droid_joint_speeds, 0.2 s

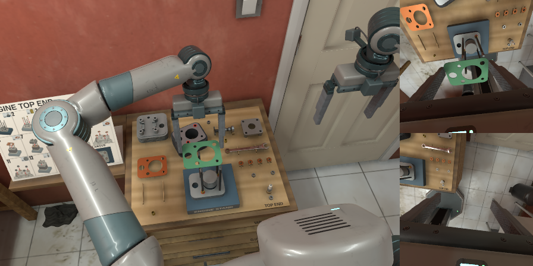R joints 135 50 -102 116 -55 98 -115, 454 -260 383, 0 0 -100, 0 -100 0, 128. L joints 109 30 -93 103 -55 99 -106, 490 119 273, -31 1 -95, 0 -100 -1, 111. Torso joints 633. Base. Camera -5 151 1017, 59 -4 -81, -12 -99 -4

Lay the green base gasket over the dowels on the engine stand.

[0.00, 0.01, 0.00, 0.01, 0.00, 0.00, 0.00, 0.00, -0.09, 0.00, -0.02, 0.06, -0.09, -0.07, 0.03, 0.18, 0.001, 0.000, 0.000, 0.00]
